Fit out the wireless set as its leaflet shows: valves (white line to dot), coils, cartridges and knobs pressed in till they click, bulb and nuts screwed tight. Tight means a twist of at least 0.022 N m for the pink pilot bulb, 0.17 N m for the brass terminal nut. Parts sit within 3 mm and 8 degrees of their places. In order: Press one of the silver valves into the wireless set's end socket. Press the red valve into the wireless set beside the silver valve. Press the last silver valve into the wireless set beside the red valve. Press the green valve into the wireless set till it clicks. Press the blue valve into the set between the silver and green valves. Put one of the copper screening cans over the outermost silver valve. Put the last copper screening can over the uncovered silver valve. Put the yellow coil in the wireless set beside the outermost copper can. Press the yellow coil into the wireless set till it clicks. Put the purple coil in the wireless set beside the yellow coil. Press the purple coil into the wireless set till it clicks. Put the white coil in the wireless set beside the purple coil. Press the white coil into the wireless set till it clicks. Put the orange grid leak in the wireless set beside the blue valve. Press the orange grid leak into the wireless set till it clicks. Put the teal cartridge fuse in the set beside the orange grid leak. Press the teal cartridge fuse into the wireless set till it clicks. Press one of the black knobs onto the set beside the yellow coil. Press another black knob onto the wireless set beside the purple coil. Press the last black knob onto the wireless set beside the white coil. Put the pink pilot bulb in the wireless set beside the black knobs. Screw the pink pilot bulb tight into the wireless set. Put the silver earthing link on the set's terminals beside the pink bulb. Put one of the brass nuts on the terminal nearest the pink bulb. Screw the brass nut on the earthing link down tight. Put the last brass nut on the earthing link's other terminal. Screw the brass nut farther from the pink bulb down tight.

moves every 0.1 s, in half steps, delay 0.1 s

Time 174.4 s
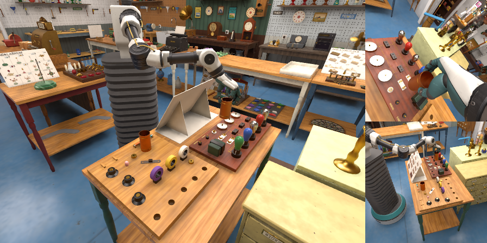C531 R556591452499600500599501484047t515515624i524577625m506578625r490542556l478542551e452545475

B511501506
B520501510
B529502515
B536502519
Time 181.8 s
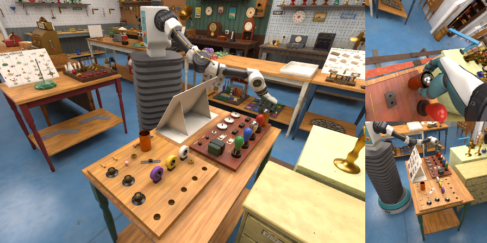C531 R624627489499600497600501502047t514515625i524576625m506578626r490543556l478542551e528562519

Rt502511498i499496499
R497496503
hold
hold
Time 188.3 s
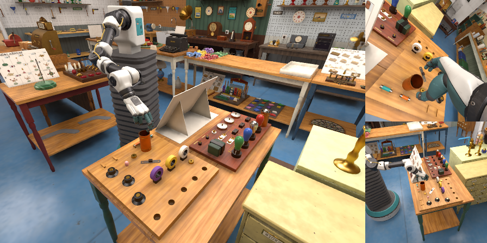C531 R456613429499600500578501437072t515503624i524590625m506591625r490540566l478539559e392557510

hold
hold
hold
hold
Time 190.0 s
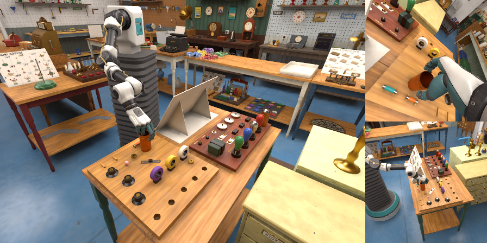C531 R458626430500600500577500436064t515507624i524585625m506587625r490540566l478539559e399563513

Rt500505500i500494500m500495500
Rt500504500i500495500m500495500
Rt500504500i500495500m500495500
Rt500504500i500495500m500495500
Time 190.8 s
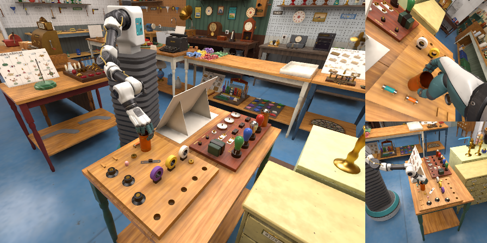C531 R458626430500600500577500436050t515512624i524577625m506578626r490540566l478539559e399563513

hold
Rt501511499i500493499m500494499r500500497
R499480504r500500497l501501498
R499452504i499493499r500500497l501501498
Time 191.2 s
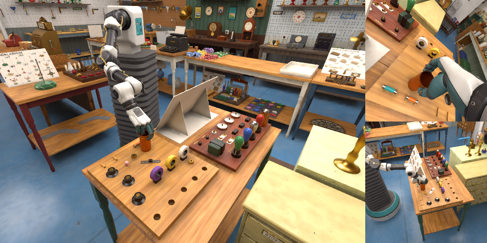C531 R458626430500600500577500436047t515515624i524577626m506578625r490540563l479539557e399563513

R499422503i499494499r500500497l500500498
R499402503r500500497l500500498
R499394504
R499394504r500501498l500501498
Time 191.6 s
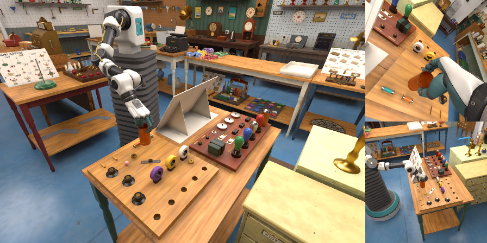C531 R458614430500600500577500436047t515514624i524576625m506577626r490540559l479540554e392558510

R499400504
R499410504
R501434504r500501499l500501499
R499464503
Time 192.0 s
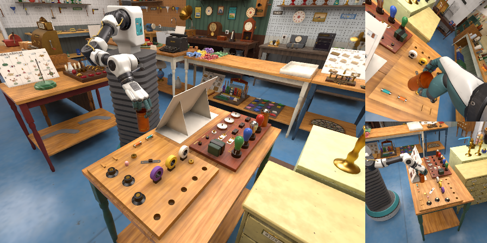C531 R458595430500600500577500436047t515514624i524576625m506577626r490541558l479541552e385548506

hold
Rr499501499
hold
R499496504
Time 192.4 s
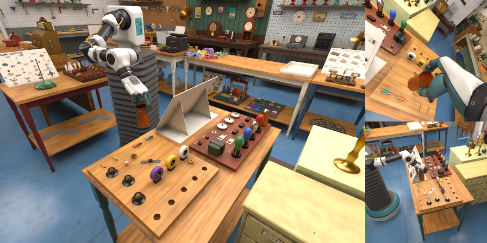C531 R458591430500600500577500436047t515514624i524576625m506577626r490541557l478542551e384546505

hold
B503500504
B511498515
B521496529
B530495542
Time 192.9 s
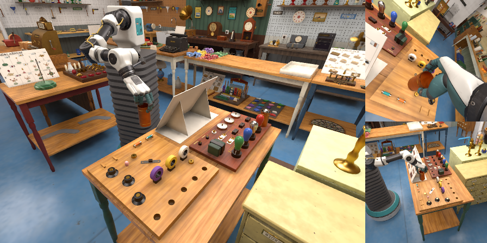C531 R462590431501600500578499438047t515514624i524576625m506577626r490542556l478542551e388546503

B537495551
B540495554
B539495553
B533496545
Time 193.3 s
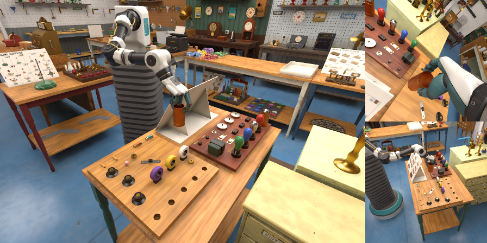C531 R505591433500600500586500450047t515514624i524576625m506577626r490542556l478542551e421547495

B524497534
B513498519
B507498510
B510495516
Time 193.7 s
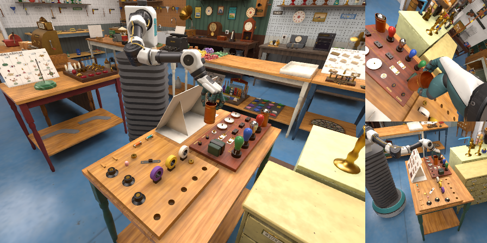C531 R535591439499600500591501459047t515514624i524576625m506577626r490542556l478542551e442545491

B520491530
B530487544
B537485553
B540484557
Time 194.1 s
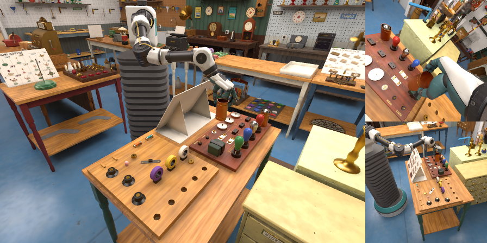C531 R554590445501600500594499467047t515514624i524576625m506577626r490542556l478542551e462547490

B537485553
B530487545
B520491531
B510496516
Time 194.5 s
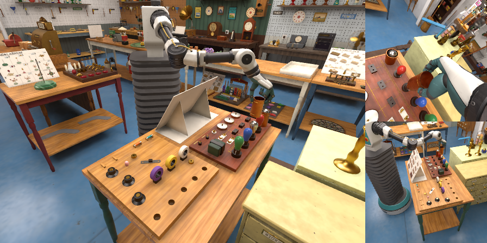C531 R599592458499600500598501482047t515514624i524576625m506577626r490542556l478542551e496546488

hold
hold
hold
hold
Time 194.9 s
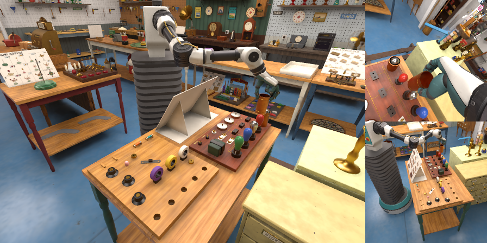C531 R603590462500600500599500485047t515514624i524576625m506577626r490542556l478542551e501545487

hold
hold
hold
hold
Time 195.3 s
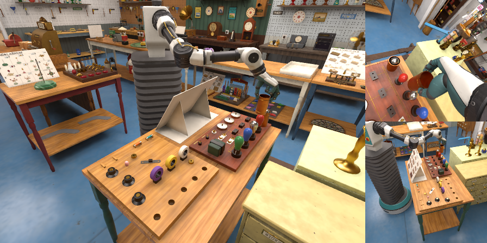C531 R604591462500600500599500485047t515514624i524576625m506577626r490542556l478542551e502546488

R482502491
R472512480
R468516473500502500500
R470514474
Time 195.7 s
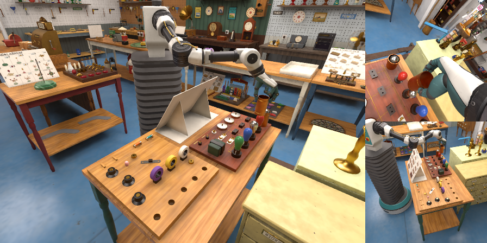C531 R601592460500600500599500485047t515514624i524576625m506577626r490542556l478542551e500544486

R474510479
R478506486
R485500494
hold
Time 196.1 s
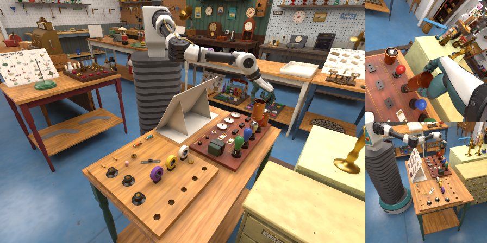C531 R597595455500600500599500484047t515514624i524576625m506577626r490542556l478542551e496538483

R497496503
hold
hold
hold
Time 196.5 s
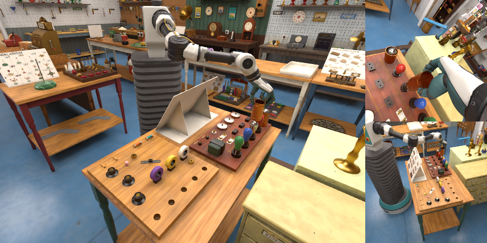C531 R596596455500600500599500484047t515514624i524576625m506577626r490542556l478542551e495537483

hold
hold
R497496505
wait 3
R495512504
R495528504
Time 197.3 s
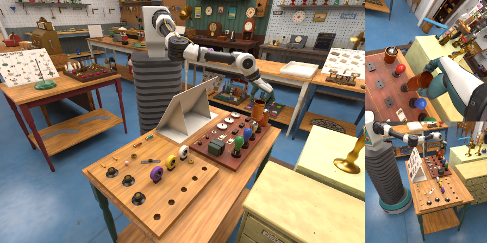C531 R596596455500600500599500484047t515514624i524576625m506577626r490542556l478542551e495537483

R494544502498502501500t502512498m500495498r500501499
R497550503
R497554503
R497554503
